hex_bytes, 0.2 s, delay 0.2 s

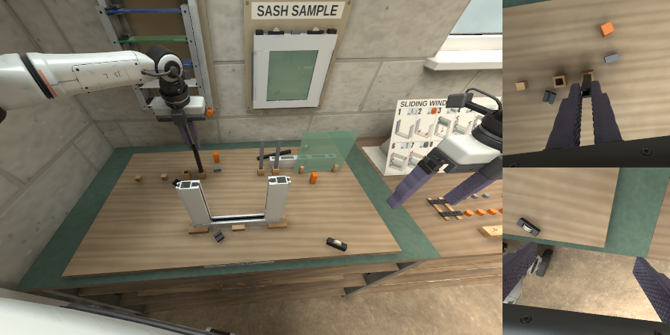R 389 338 227, 0 100 0, 100 0 7, 128. L -195 378 475, -2 99 15, 100 1 7, 13. Base. Head 10 46. Camera 569, 0 72 70, 100 0 0

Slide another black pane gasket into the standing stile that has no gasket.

80080080080080080000082580170B800800800FFF800800800800800
